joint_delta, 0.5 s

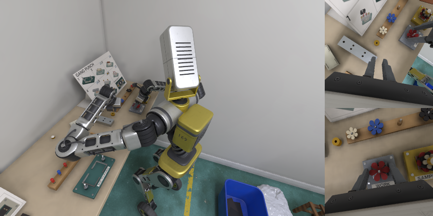R joints 51 35 -60 126 -133 97 49, 402 -85 41, 36 16 -92, 40 -91 0, 57. L joints 65 50 -55 130 -105 89 27, 395 124 129, 30 -30 -91, -71 -70 -1, 20. Torso joints 386. Base. Camera -209 536 787, 40 -64 -65, -78 -61 13

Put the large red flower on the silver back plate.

R498502499501497498500515 B500500500
